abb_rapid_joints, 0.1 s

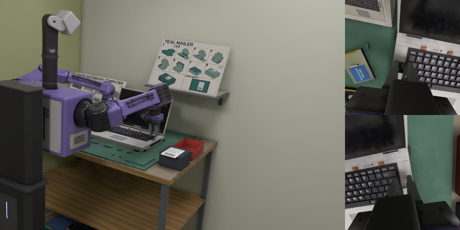R joints 112 33 55 80 -51 -77 61, 617 -213 883, 15 0 -99, 0 -100 0, 22. L joints 106 20 65 74 -52 -83 74, 615 97 883, 15 0 -99, 1 -100 0, 22. Torso joints 682. Base. Camera -1002 -1055 1486, 88 40 -26, 44 -89 10
T_ROB_R: MoveAbsJ [112.5,33.5,54.6,80.3,-50.8,-77.3,61.5], vmax, fine, tool0;
T_ROB_R: g_MoveTo 22.0;
T_ROB_L: MoveAbsJ [105.7,20.1,64.6,73.9,-52.5,-83.3,74.3], vmax, fine, tool0;
T_ROB_L: g_MoveTo 21.8;
Set_torso [682.4];
Set_base [0.0,0.0,0.0];

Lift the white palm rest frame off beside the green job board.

T_ROB_R: MoveAbsJ [111.6,32.6,54.5,75.2,-41.4,-85.9,58.7], vmax, fine, tool0;
T_ROB_L: MoveAbsJ [104.9,19.9,64.8,69.4,-43.2,-91.0,71.5], vmax, fine, tool0;
